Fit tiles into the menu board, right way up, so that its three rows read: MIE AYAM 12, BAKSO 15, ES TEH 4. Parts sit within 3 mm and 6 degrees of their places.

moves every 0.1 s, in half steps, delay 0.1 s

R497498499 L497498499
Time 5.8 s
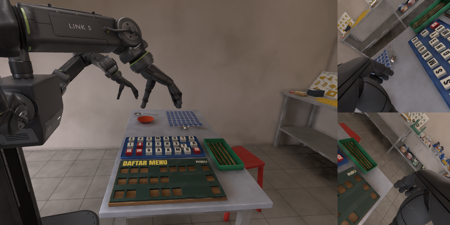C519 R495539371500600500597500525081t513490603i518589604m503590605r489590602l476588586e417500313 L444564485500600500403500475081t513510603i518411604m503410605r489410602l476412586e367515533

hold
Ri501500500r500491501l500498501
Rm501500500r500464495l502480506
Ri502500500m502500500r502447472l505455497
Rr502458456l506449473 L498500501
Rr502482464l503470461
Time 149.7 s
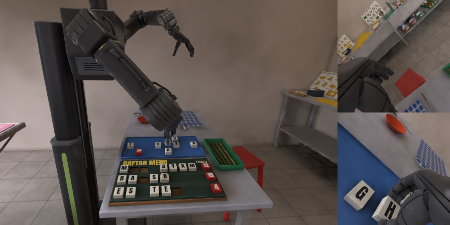C519 R501612455500600500491500600032t513515605i520560605m505559605r492534554l482533549e495541364 L519506500500600500401500489081t513510603i518411604m503410605r489410602l476412586e449457558

R511482381t501517496i499491498m500491497r500500498l500500498
R512486365r500500498l500500498
R512488361r500500498l500500498
R513490360
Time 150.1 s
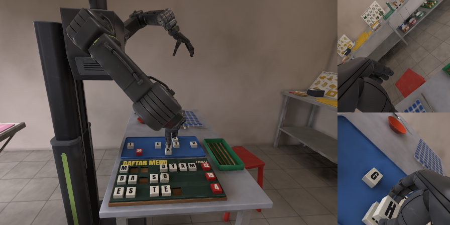C519 R503609438500600500491500600031t513516605i520560605m505559605r492534552l482533547e493534349 L519506500500600500401500489081t513510603i518411604m503410605r489410602l476412586e449457558

R513492360t501516497r500500498l500501498e463436416
R513494360
R513496360r500500498l500501498
R513498360
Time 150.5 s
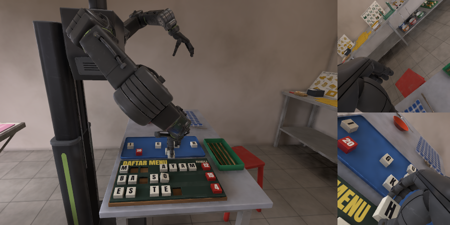C519 R506607415500600500491500600031t513515605i520559605m505559605r492534549l482534545e486524334 L519506500500600500401500489081t513510603i518411604m503410605r489410602l476412586e449457558

R513500360
R512500361r500501499l500501499
R512502362
R511506377
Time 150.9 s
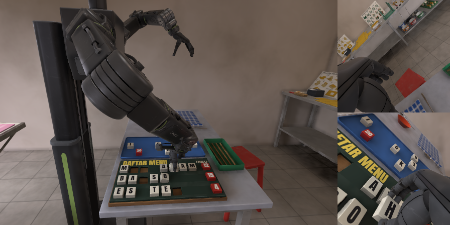C519 R508607391500600500491500600031t513515605i520559605m505559605r492534548l482534543e477517324 L519506500500600500401500489081t513510603i518411604m503410605r489410602l476412586e449457558

R509508395
R505506433r499501499
R501504466
R501500488500500500500
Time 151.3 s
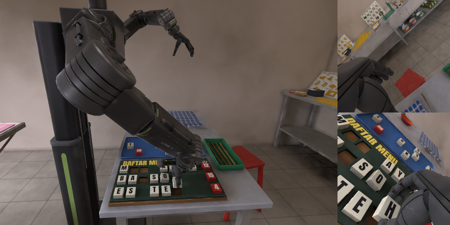C519 R510608373500600500491500600031t513515605i520559605m505559605r492535547l482535543e471514320 L519506499500600500401500489081t513510603i518411604m503410605r489410602l476412586e450457558

hold
hold
hold
R497512504500496500500
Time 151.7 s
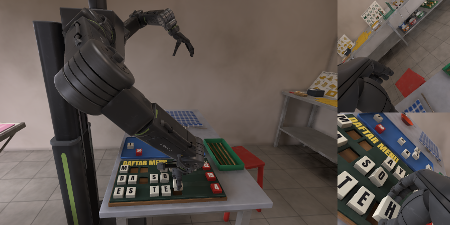C519 R511608372500600500491500600031t513515605i520559605m505559605r491536547l482535543e470514320 L519506500500600500401500489081t513510603i518411604m503410605r489410602l476412586e450457558

R497524504500494500500
R497528504
R497526504
R499520503
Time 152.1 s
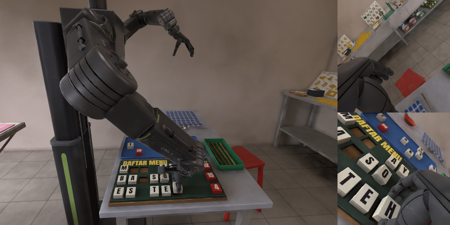C519 R511612372499600500488499599031t513515605i520559605m505559605r491536547l482535543e471516321 L519506500500600500401500489081t513510603i518411604m503410605r489410602l476412586e450457558

R498516501e511508508
R498510501
hold
hold
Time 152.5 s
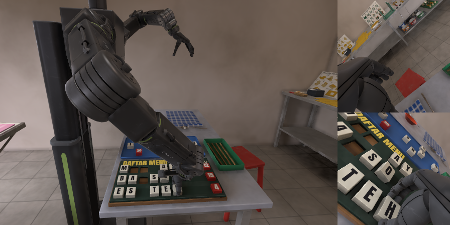C519 R511615372500600501488499599031t513515605i520559605m505559605r491536547l482535543e473518322 L519506500500600500401500489081t513510603i518411604m503410605r489410602l476412586e450457558

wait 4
R499500503
hold
hold
R498498501m499492498r500501500
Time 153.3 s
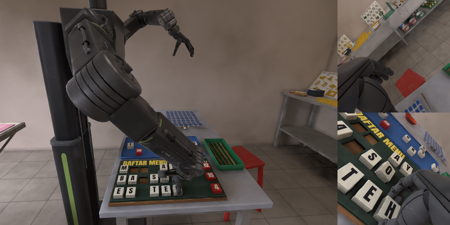C519 R511615372500600500488500599031t513515605i520559605m505559605r491536547l482535543e473518323 L519506500500600500401500489081t513510603i518411604m503410605r489410602l476412586e450457558

hold
hold
Rt501509499i500496499m500496499
Rt500499500i500499500m501500500r500499500
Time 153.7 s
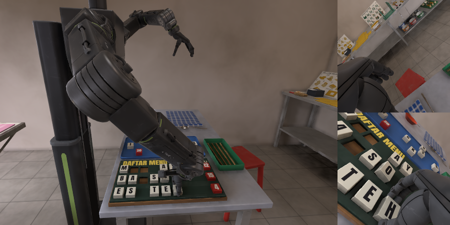C519 R511615372500600500488500599031t513515605i520559605m505559606r491536547l482535543e473518323 L519506500500600500401500489081t513510603i518411604m503410605r489410602l476412586e450457558

R498498501i500501500m500501500
R498494501t500499500i500502500m500502500
R498478501t500499500i500503500m500502500
R497464504t500498500i500503500m500503500
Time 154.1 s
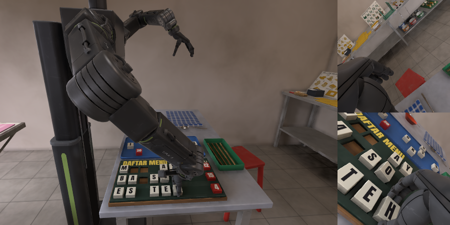C519 R511615372500600500488500599035t512513605i520561606m505560606r492535547l482535543e473518323 L519506500500600500401500489081t513510603i518411604m503410605r489410602l476412586e450457558

R494462525t500493500i500509500m500509500r500500502l500499503
R493470553t500494500i500509500m500510500r500499503
R489482586500502500500t500497500r500499506l500498505
R488488611500504500500
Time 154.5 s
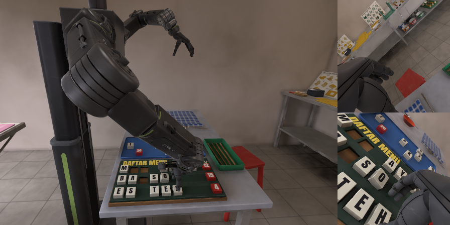C519 R510610376500600500488500599049t512508605i520569606m505568606r492535549l482534545e472515321 L519506499500600500401500489081t513510603i518411604m503410605r489410602l476412586e450457558

R484490626500504500500l500500502e545520532
R482494631500504500500r500500502l501500501e553522541
R483496633502504499500r500500502l501500501
R483498633502506499500
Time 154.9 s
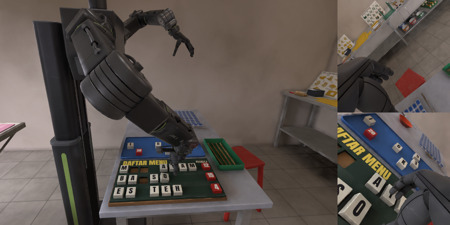C519 R508608395499600500490500599052t512507605i520571606m505571606r492534554l482533548e479518326 L519506500500600500401500489081t513510603i518411604m503410605r489410602l476412586e450457558

R483502633l500500501
R482504631500506500500l500500501
R482508631
R483510629
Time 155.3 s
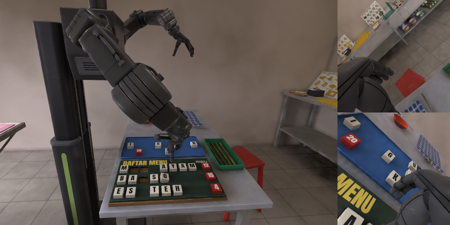C519 R505609417499600500492500600052t512507605i520571606m505571606r492534555l482533549e487525336 L519506500500600500401500489081t513510603i518411604m503410605r489410602l476412586e450457558

R484514617502504499500
R486516598501504497500
R490512565
hold
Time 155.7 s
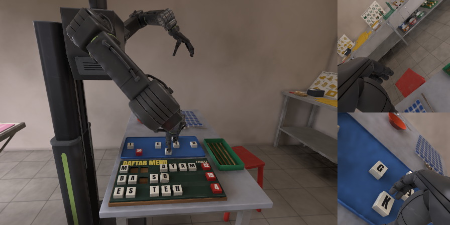C519 R503611437499600500494500600052t512507605i520571606m505571606r492534555l482533550e492534349 L519506500500600500401500489081t513510603i518411604m503410605r489410602l476412586e450457558

hold
hold
hold
hold
